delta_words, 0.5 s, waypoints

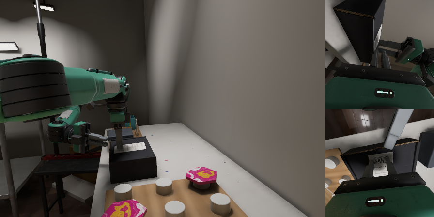R -167 250 728, 0 100 1, -23 -1 97, 36. L -227 249 747, 96 14 -26, 13 -99 -3, 10. Base. Camera 345, -1 17 99, 100 3 0

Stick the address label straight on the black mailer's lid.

R right 4 up 49 near 8 tipaway 0 open 44 L left 7 up 23 away 42 tipaway 3 tipleft 10 open 40 B500500500
